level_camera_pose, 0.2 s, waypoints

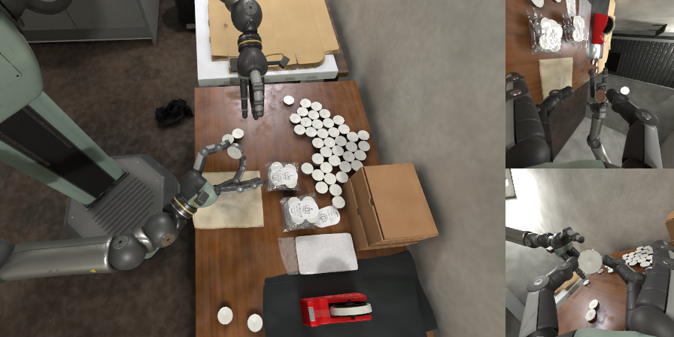R -26 565 284, 66 -21 72, 72 43 -54, 34, tips 0 -26 145, 23 93 137, 0 26 147, -23 93 137. L 32 559 403, 13 44 -89, 6 -90 -43, 50, tips 0 35 145, 23 -98 133, 0 -33 147, -23 -98 133. Camera 1519, 4 92 40, 100 -4 0
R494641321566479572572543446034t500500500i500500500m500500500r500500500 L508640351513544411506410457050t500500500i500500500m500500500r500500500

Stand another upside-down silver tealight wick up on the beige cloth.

R493645321570493571567543439019t500503499m500495499 L512643357513552416495415447051i500496495r500494494
